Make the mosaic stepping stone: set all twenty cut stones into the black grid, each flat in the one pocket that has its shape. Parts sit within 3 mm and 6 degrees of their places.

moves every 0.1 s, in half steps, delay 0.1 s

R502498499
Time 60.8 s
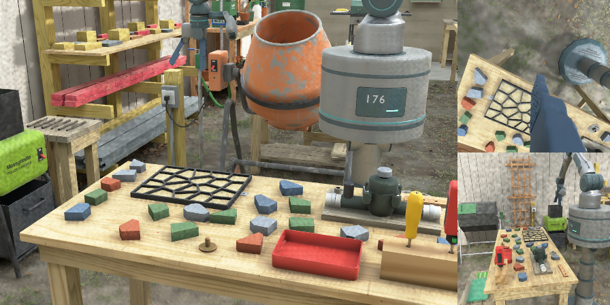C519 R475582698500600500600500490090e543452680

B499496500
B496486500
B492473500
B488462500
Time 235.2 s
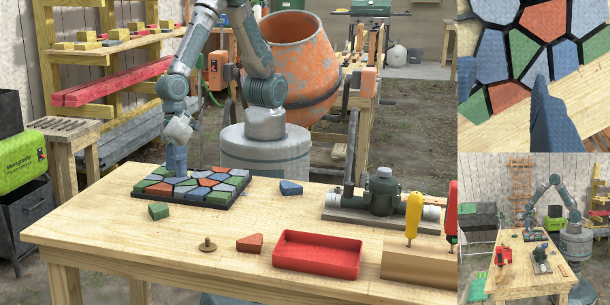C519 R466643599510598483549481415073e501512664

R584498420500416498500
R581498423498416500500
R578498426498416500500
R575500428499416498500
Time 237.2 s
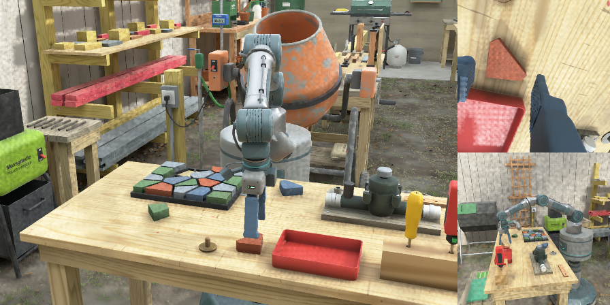C519 R517646535505598519525480595073e524554613

R501496502
hold
hold
R499496504
hold
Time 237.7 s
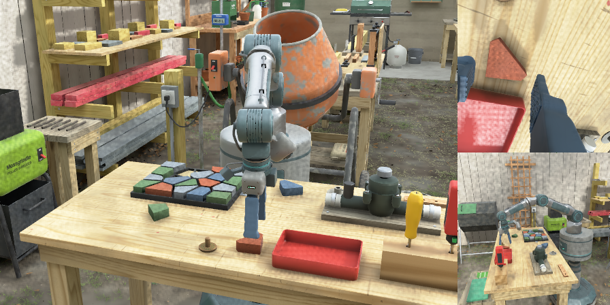C519 R517646535505598519525480595073e524555613

hold
hold
R500514502
R498530500
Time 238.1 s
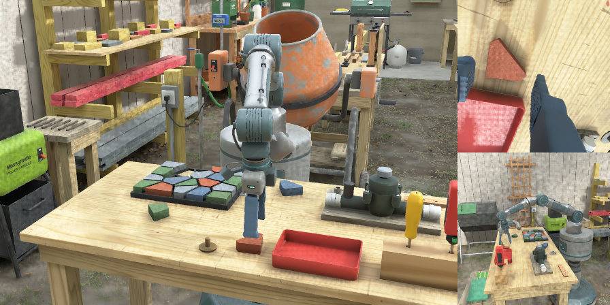C519 R517646535505598519525480595074e524554613

R498536500
R500528500
R500518502
R500510502
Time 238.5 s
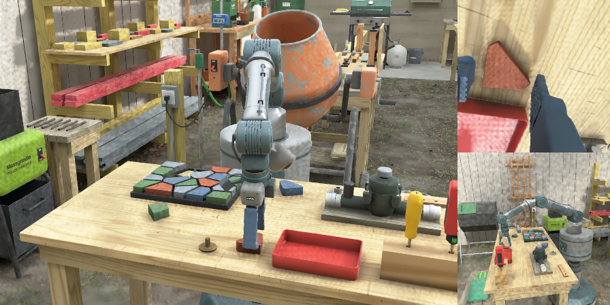C519 R516653534505598519525480595073e523558612

R500504502
R500500500
R500498500500500500479
hold
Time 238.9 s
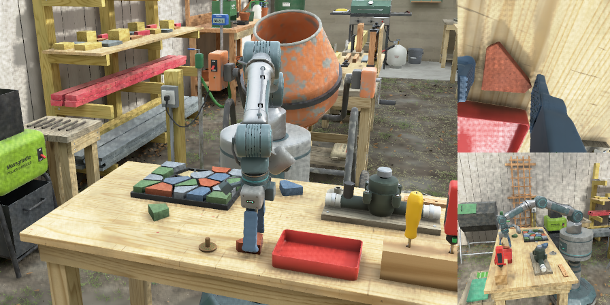C519 R516654534505598519525480595074e523559611

hold
hold
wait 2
R501480502
R501460504500502500500
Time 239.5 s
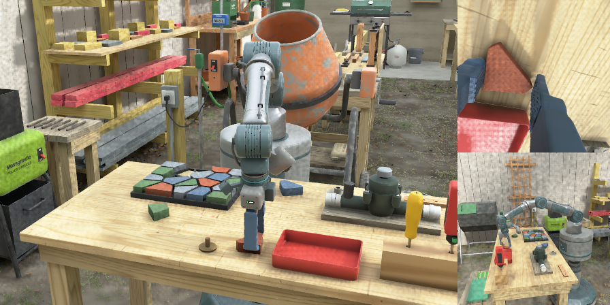C519 R516654534505598519525480595062e523559611

R497446514498512500500
R493444529498528500500
R486450548500554500500
R478462565500576500500
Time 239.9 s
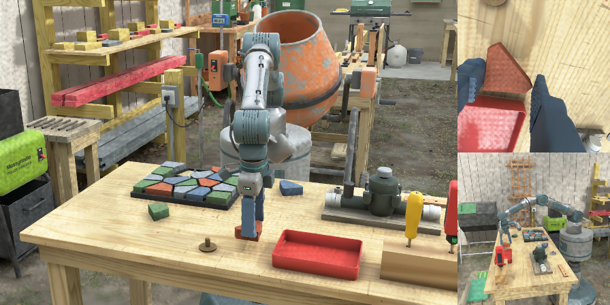C519 R516645536507598518534481592062e523552615

R472478571500588500500
R468490570500590500500
R465496566500590500500
R460498564500590500500
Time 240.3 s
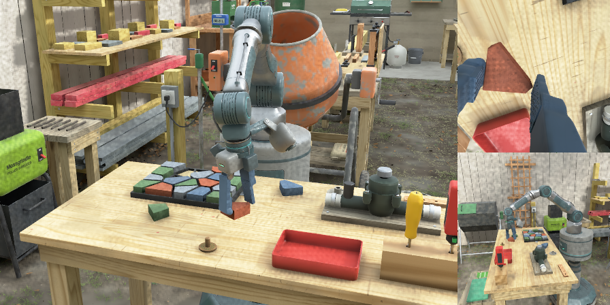C519 R511640549515598512576481562062e518535627

R454496563500590500500
R449496564500590500500
R445496565500590500500
R441496566500590500500
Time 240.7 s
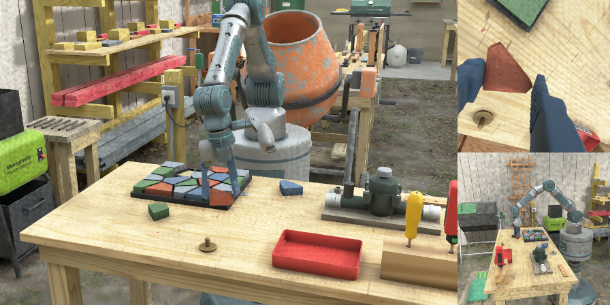C519 R501641564520598498598480493062e512524640

R434496566500590500500
R431496570501590502500
R426496575501590502500
R425496578501590502500
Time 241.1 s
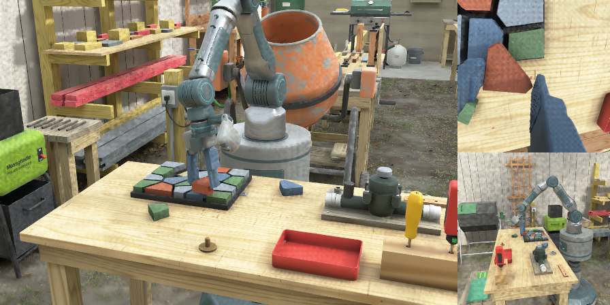C519 R487641578515598486572479434062e508516652

R422496584502590500500
R421498588501590502500
R419498594501590502500
R422498598501588502500
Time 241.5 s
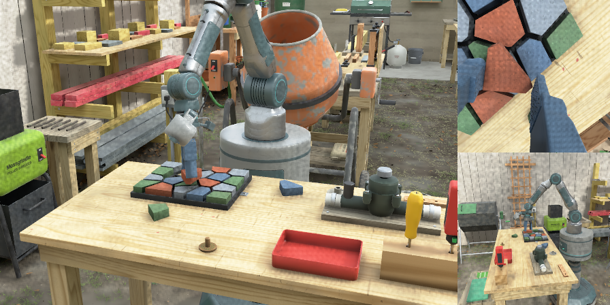C519 R470641595504598479515479403062e506510664

R424502599504584501500
R434506593504578501500
R452508569503556503500
R473510543501532502500
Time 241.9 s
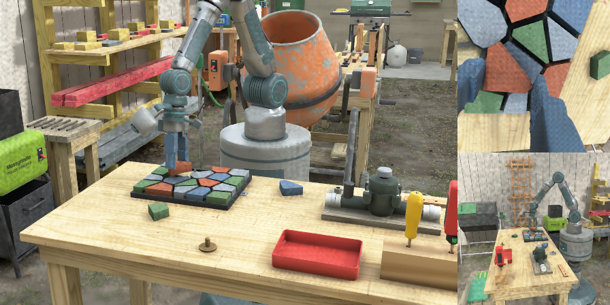C519 R456641613493598481461480410062e503507673

R489518520502514500500
R498524508
R502522500502500500500
R504514501
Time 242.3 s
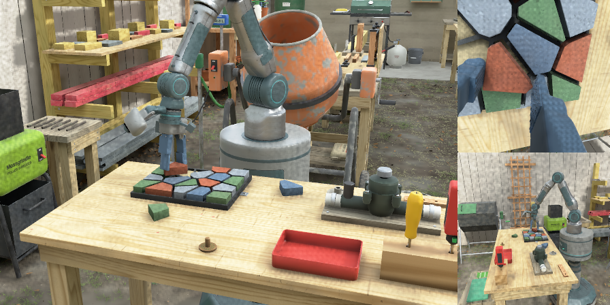C519 R450645621489598483442480421062e501508673

R504506501
hold
hold
hold
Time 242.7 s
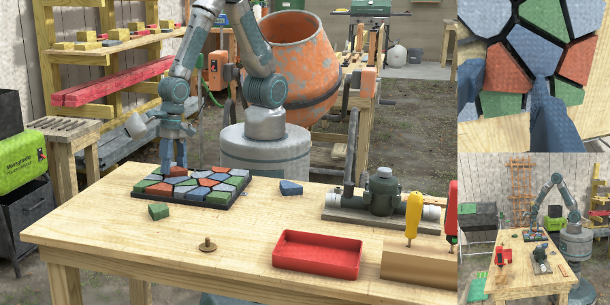C519 R450648621488598484442480421062e499509671

R501496502
hold
R501498502
R502502500502500500500
R502504500
R502504500
R503506503
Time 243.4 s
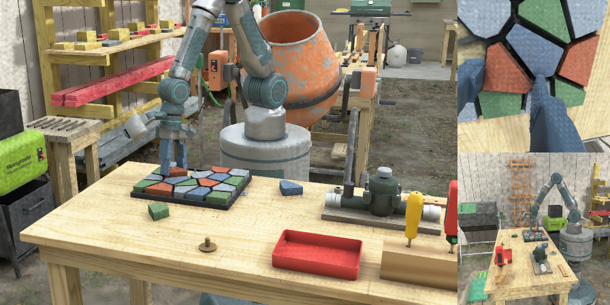C519 R450649621488598485442481421062e499510671

R503508503
R501508502
R501506502
R501496502
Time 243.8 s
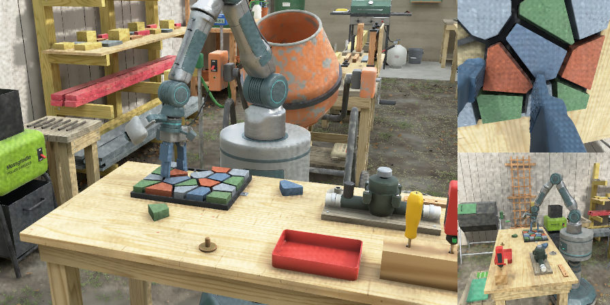C519 R450651621488598485442481421062e498511670

hold
hold
hold
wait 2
R502498500500500500510
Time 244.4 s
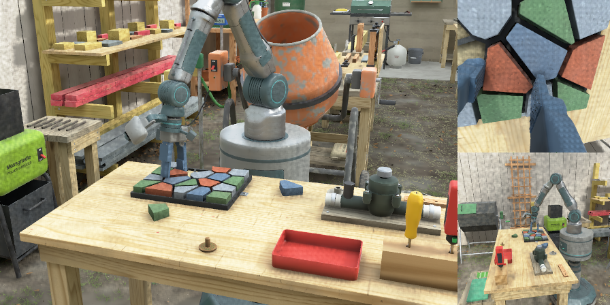C519 R450651621488598485442481421062e498511670

R502498500500500500505
hold
hold
hold
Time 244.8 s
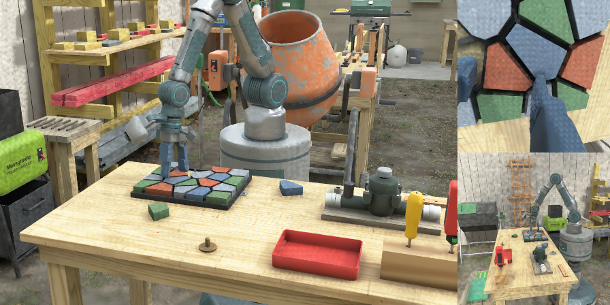C519 R450651621488598485442481421068e498511670

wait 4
R502500500
hold
hold
R502486500
R506470501
R519460498500496500500
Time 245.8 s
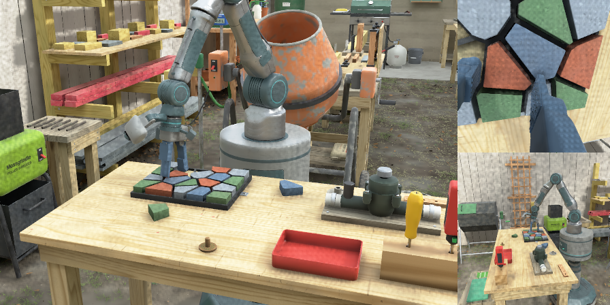C519 R450650620488598485442481421067e498510670

R541460493500492500511
R574474485500484500500
R602488478500476500500
R617498475500470500500
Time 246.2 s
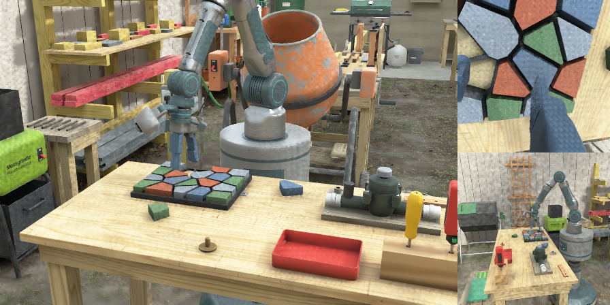C519 R459643619489598484447481417078e506506674

R621500476498470500500
R623500477499470498500
R625500477499470498500
R626498475499470498500
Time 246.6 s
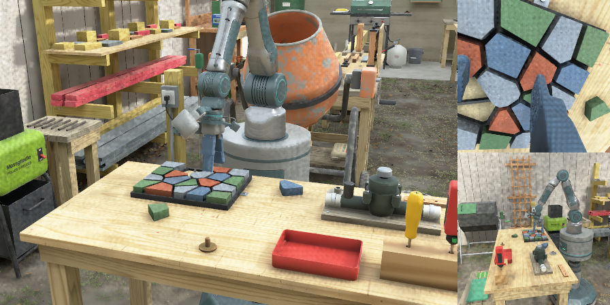C519 R487644612493598482469480407078e516504674

R626498475499470498500
R625500477500470498500
R623500477500470498500
R623498477499470496500
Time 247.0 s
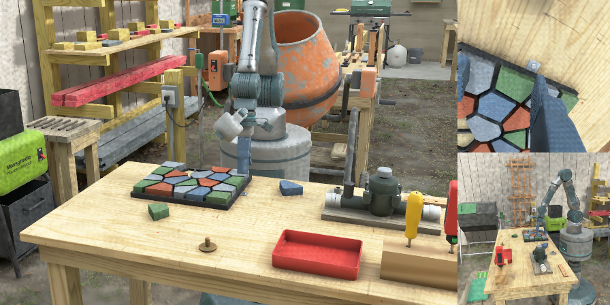C519 R513644607496598481490481402078e525503674

R623498479499470496500
R618502480499472498500
R608506481499474498500
R579508488499482496500
